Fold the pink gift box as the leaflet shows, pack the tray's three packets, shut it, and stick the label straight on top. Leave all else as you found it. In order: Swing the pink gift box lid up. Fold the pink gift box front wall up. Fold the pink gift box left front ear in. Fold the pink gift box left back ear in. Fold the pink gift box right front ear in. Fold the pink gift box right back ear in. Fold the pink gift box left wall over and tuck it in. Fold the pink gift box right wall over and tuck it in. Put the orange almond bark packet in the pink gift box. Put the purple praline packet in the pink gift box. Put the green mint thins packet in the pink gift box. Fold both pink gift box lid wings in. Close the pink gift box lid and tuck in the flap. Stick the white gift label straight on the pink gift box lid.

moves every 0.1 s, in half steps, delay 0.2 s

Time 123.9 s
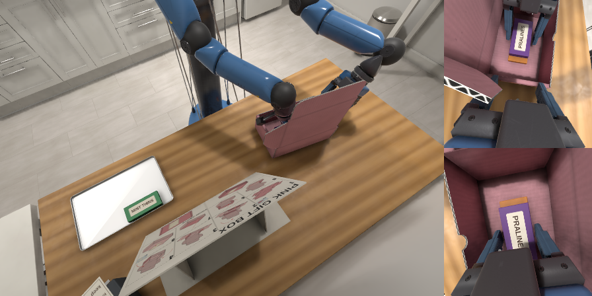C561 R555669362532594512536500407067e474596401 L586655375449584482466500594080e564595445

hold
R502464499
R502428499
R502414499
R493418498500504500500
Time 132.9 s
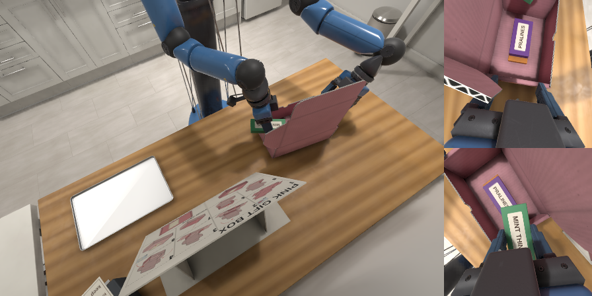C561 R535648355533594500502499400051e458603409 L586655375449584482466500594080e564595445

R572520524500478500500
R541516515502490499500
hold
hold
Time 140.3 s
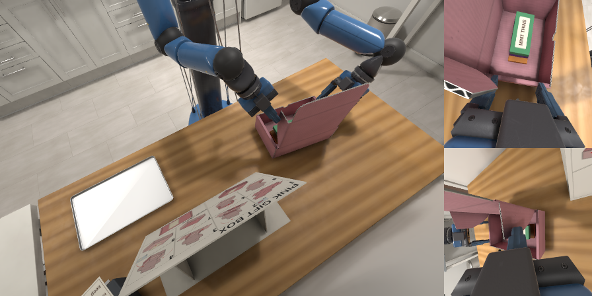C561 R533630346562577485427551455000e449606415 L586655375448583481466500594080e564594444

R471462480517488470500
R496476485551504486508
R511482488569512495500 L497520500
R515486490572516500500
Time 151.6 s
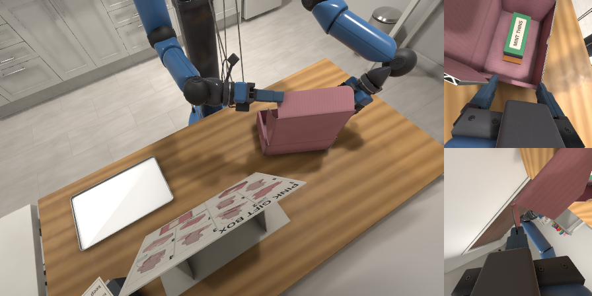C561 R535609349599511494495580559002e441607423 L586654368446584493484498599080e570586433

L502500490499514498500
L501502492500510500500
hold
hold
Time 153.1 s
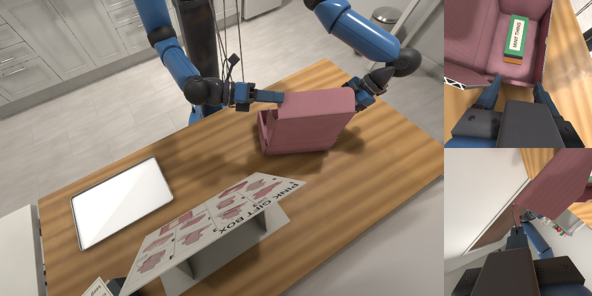C561 R535609349599511493495581559002e441607424 L586652367446584494491501600068e570584431

L498504494500502500500
L494508492
L495512494500502500500
L497516497
L500516497
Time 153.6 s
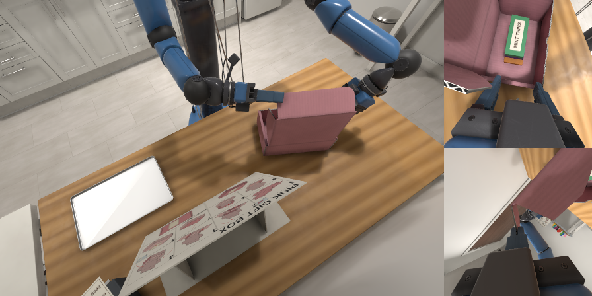C561 R535609349599511493495581559002e441607424 L586653366446584495491501600068e570584430

R498512501503502503500 L500522497
R499518511494502502500 L499522498
R498524523484504503500 L499522498
R499526530481506503500 L499522498
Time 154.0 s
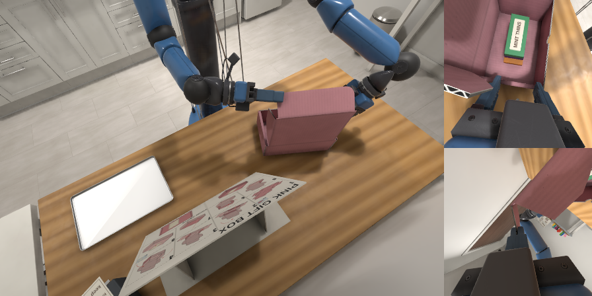C561 R535609350599511493495581559002e441607424 L586654366445584496492500600069e572581428

R498526533481506503500
R497526531481506503500
R499526527481506503500
R500520516
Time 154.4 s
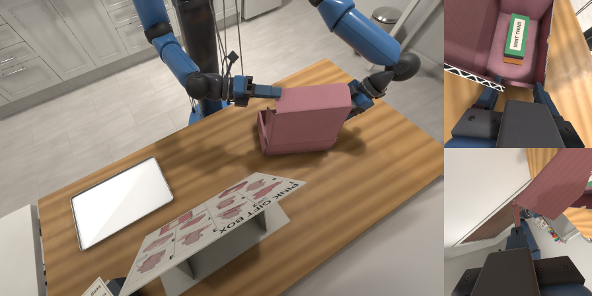C561 R535611356599508490497589545002e437607431 L586654366445584496492500600068e572581428

R501514504500502503500
hold
hold
hold
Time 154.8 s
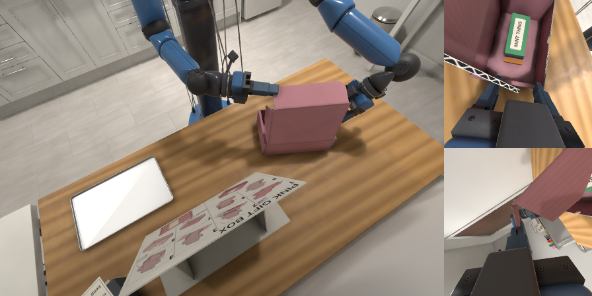C561 R534613360599507487498594535002e434607435 L586654366445584496492499600068e572581428

R501514502503502503500
R502516506498504501500
R501518507497504503500
R501518510497502503500
R501518510498502501500
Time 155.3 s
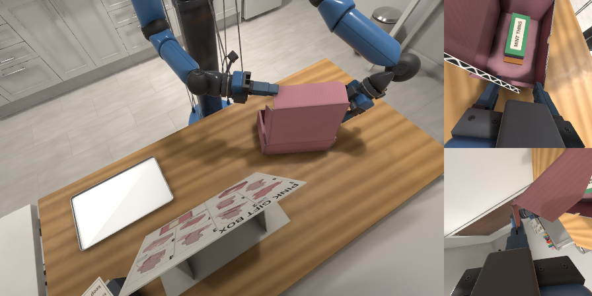C561 R534614361599506486499595532002e433606436 L586654366445584496492499600068e572581428

R501518510500502503500
R501520510500502503500
R501520510497502503500
R501520510497502503500
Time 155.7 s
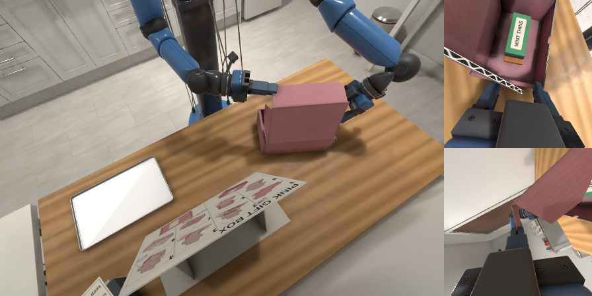C561 R534615362599505484499596527002e432606437 L586654366445584497492498600067e572580428

R502520512498502501500
R500522513500500503500
R502522512500500503500
R500522513498500501500
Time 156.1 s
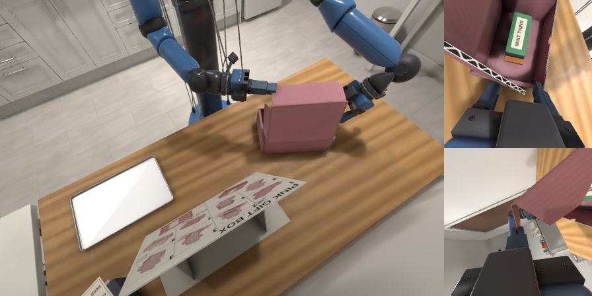C561 R534616364598504483500598520002e430606439 L586654366445584498492497600067e573580427

R500522513498500501500
R500522513501498502500
R500522513500498503500
R502524514500498503500
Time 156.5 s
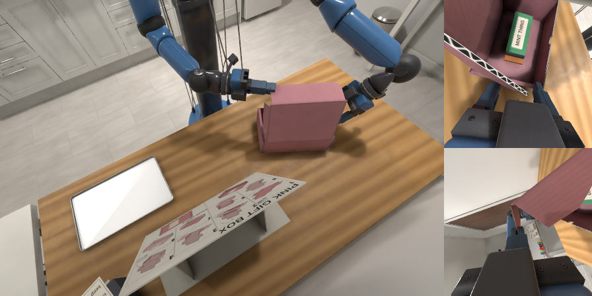C561 R533617366598502481500599514003e429605440 L586654366445584498491497600067e573580427

R502524514498496501500
R500526513498496501500
R500524513500496503500
R500524513500496503500
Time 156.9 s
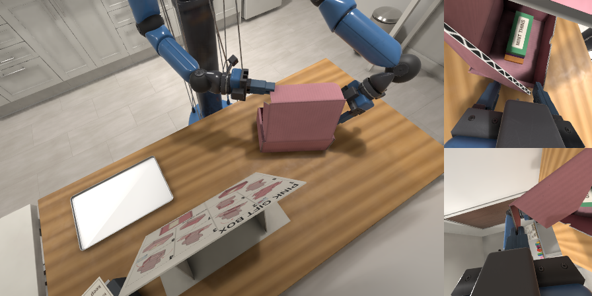C561 R533619367598501481501600509004e428605441 L586654366445584498491497600066e573580427

R500524513498496501500
R500524513498496501500
R500524513498496501500
R500526513500494503500
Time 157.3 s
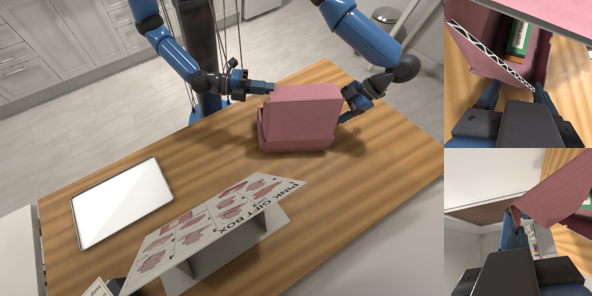C561 R533621369598499481501600501004e427605442 L586654366445584498491496600066e573580427

R500528516500494503500
R500528516500494503500
R502526514500494503500
R500526516500494503500
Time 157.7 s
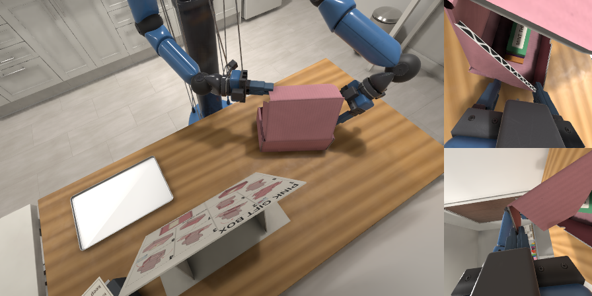C561 R533622371598497481502600495005e427605442 L586654366445584498491497600067e573580427

R505500496503500500500 L502502499500500500500
hold
hold
L502504499
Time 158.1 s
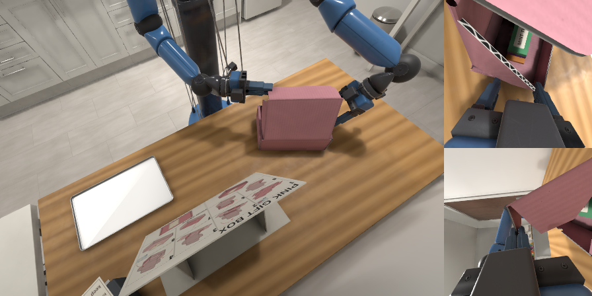C561 R533622371598495481503600491005e427605442 L586654366445584499492496600068e573580427

hold
L502504499500500500500
hold
hold
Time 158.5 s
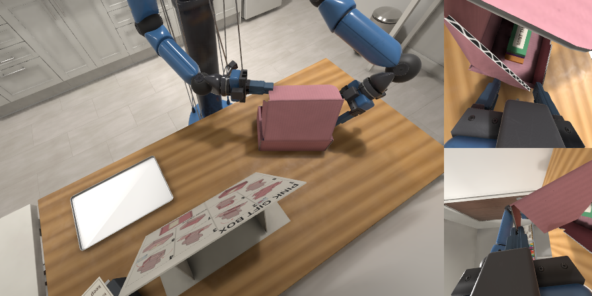C561 R533621371598496481503600491003e427605442 L586654366446584498492497600068e572580427

hold
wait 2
R501498486528504503500 L502508499
R501484470552508503500 L502512499
R501480460561512504500 L502514499
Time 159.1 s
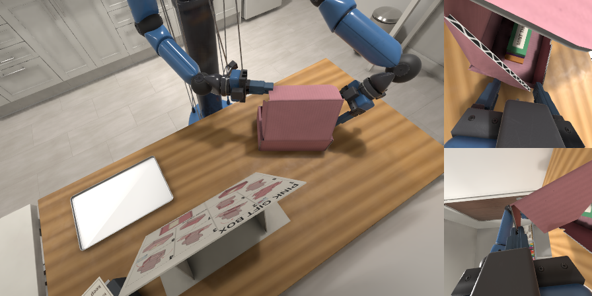C561 R533621371598496481503600491003e427605442 L586654366445584498492497600068e573580427

R501480455561514504500
R501484455559508503500
R501490457555504501517
R501502473538502502500
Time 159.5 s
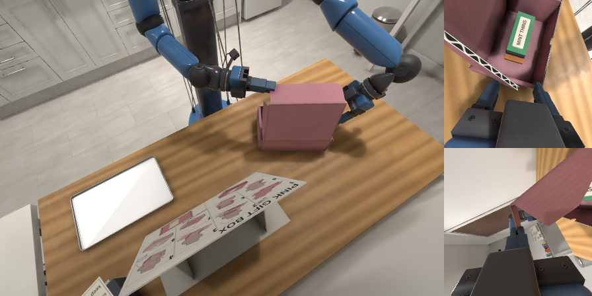C561 R533615364597506477501596528003e428605441 L586654366445584498492497600068e573579426

R503512487
R502516496
hold
hold
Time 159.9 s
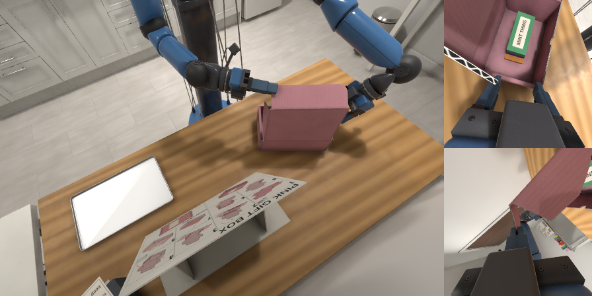C561 R533611359597511478501587549004e432606438 L586654366445584499492496600068e573578426

R499502498
R484502500
R469502500
R460500499
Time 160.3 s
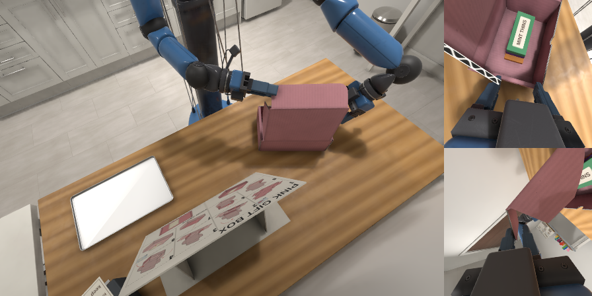C561 R532613359597512478501586552020e432606438 L586654366445583499492495600069e573578426

R462502501496498501508
R478518505476482509500
R495532509456468519515
R502540509447462524500
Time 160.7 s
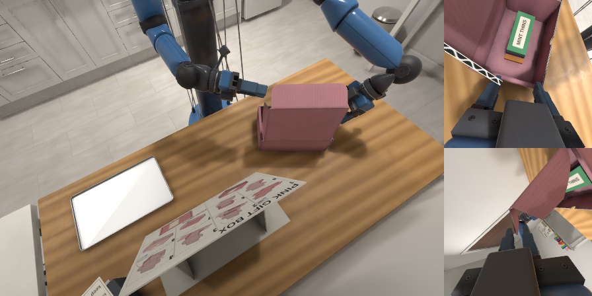C561 R524613359597513478500586551020e431605443 L586654366445583499492496600069e573578426

R501540510447460524507
R498540510447460524500
R498542510445460525507
R499542508445460525500
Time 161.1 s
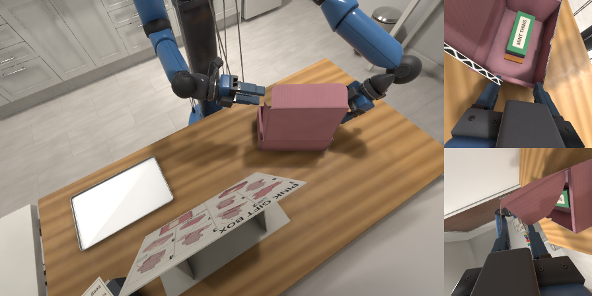C561 R523621362597523498477596513042e435607436 L586654366445583499492496600069e573578426

R499542508447460524507
R496542508445460525500
R495542507445460525507
R495542504447460524500
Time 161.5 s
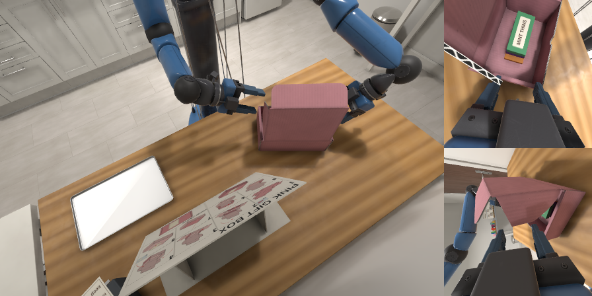C561 R522630364589543513464586464056e438607429 L586654366445583499492496600069e573578426

R497542503445460522507
R494542502444460523500
R494540502445460525507
R496540501447462524500
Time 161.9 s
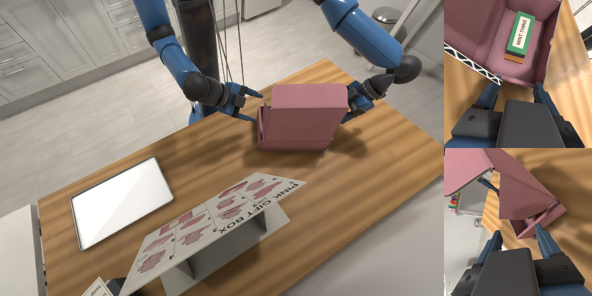C561 R521639365575564516469555422070e439607426 L586654366445583499492496600069e573578426

R497540500448464522503
R507538499462472516500
R517536499478482511500
R522534498489492506500
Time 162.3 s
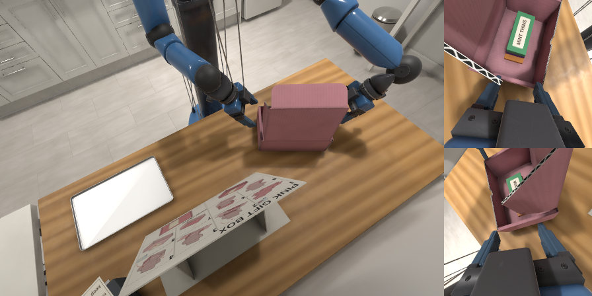C561 R519648366558581505490513401080e439607427 L586654366445583499492496600069e573578426

R522528498
R513524500
R503524500
R501526502
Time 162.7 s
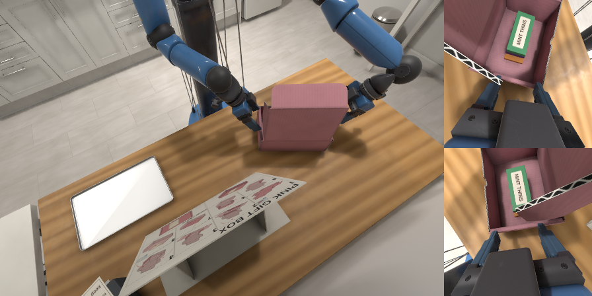C561 R524655365554584500498502400080e440607426 L586654366445584499492496600069e573578426

hold
hold
L511488501498498501500
L521464503501492502487
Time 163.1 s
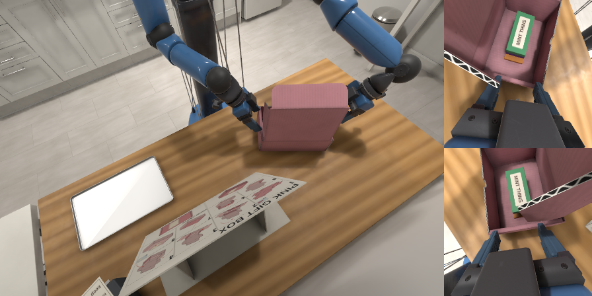C561 R524655365556583499497500400080e440607426 L586654366445584498492497600068e573578426

R500524500504496505500 L523456499508470509500
R496524495504492505500 L519466497515446518473
R493524488505486506500 L514474501521428522500
R492524481507482505500 L511478507522420523474
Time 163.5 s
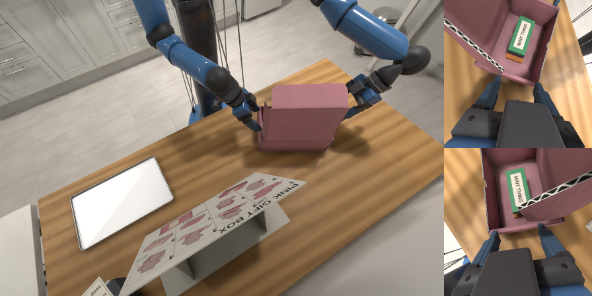C561 R524655365556583499498500400080e439607426 L589649367445583496486495599068e574581430

R490524475507478505500 L506480513520414525500
R485522473508474506500 L503480519519410526487
R484522472508474506500 L499480524517408527500
R486522470508474506500 L500480528516408528491
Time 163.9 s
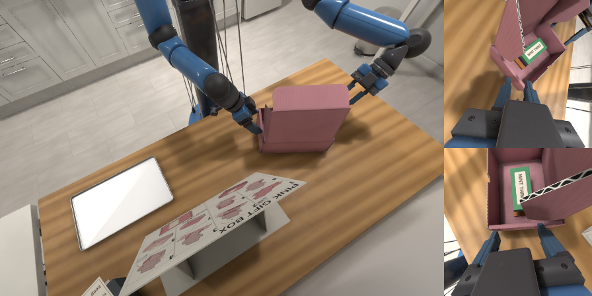C561 R522655362556583505512498401079e442607422 L591642369440575471433473569028e570591442

R488522471508474506500 L500480528513410528500
R493522472508474506500 L497482521512416527495
R494522474508478506500 L489490499508436519500
R495522478506482508500 L481498480503458510500
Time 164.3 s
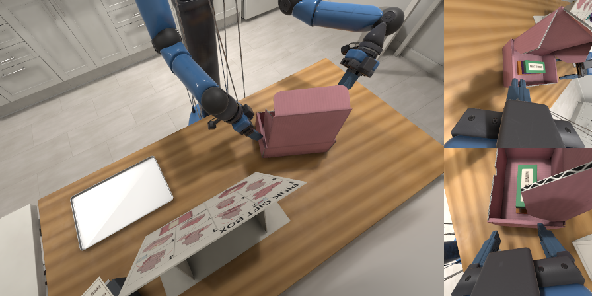C561 R520656356554583517533498406079e447606413 L591637376457569442413452507003e556602460

R497522484506488508500 L483502483501478504500
R497522490506492508500 L492502496501490502500
L498502501500496500500
R499520496
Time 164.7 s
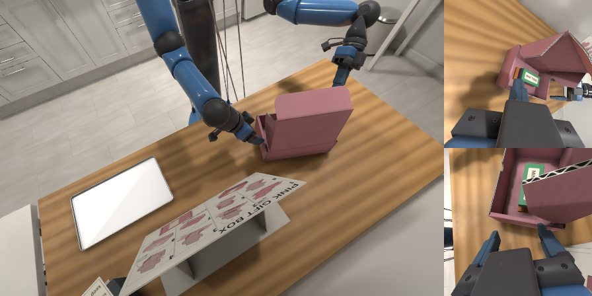C561 R519656351551582526548498412079e451604405 L587635376473568432421444475000e545606468

hold
hold
hold
hold
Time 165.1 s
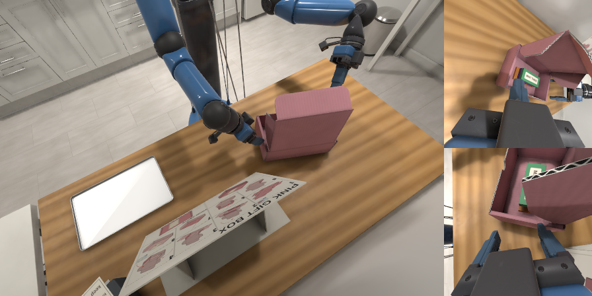C561 R519656351550582527550498413079e451604404 L587635377474568431421444474000e544606469

L505504493
L505506491
hold
hold
R497508497 L509504474500510500500
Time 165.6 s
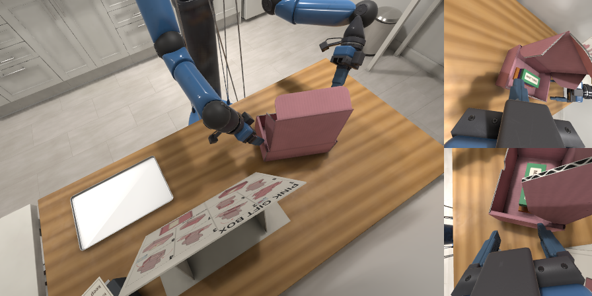C561 R519656351550582527550498413079e451604404 L587635376474568431421444474000e544606469

R496494495 L517504452500520500500
R499484496505506506500 L524502444501524502500
R503478497504510505500 L522502448501524502500
R508484506503522503500 L518498453500524500500
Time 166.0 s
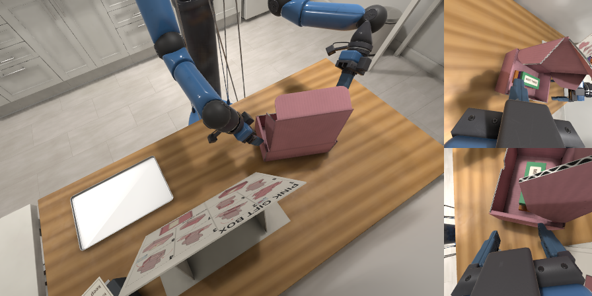C561 R518655351549583527549500413080e451604404 L590636369467568434419444482000e549605464

R516492513501534502500 L517496455499524498500
R518500516498540501500 L517496455500524497500
R519504510498540501500 L517498458502522499500
R515510506500526500500 L511500473500514500500
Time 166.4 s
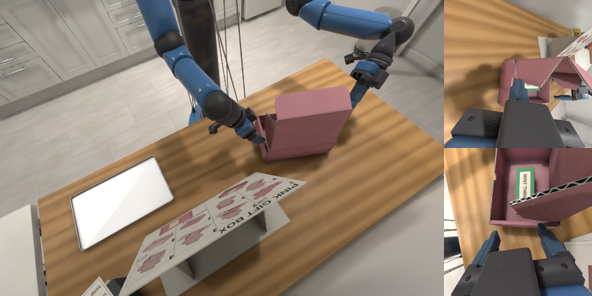C561 R521652352551584519531502405080e450605408 L594636358455568442417444498000e562598450

R511518504502512499500 L505502491
R506520501
R500520503500502500500
R498528504
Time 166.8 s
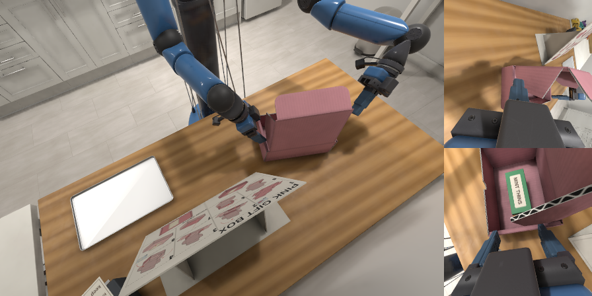C561 R525654353554584509514502401080e448606414 L596636353450568446418444505000e569591442

R498532504
R498534504
hold
hold
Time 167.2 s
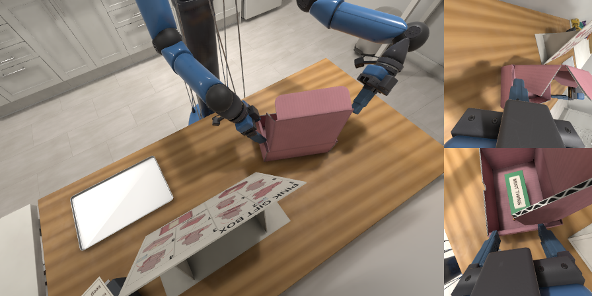C561 R525654353556582508513500401080e448606414 L596635354451568446417444505000e569591442

hold
L483502498
L464502504
L451504504
L449504501499498498500
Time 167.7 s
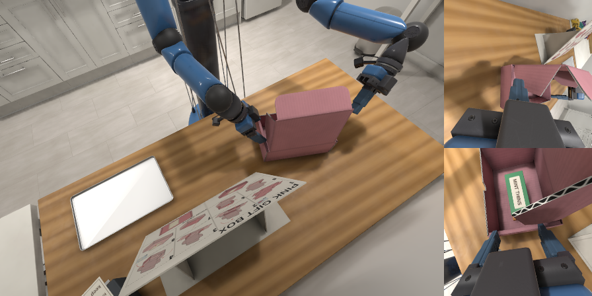C561 R525654353557582508513500401080e447606414 L595635354451568446417444505000e568592443

L452506493488494492500
L456508482474488485500
L462508470466484481500
L467506460462482479500
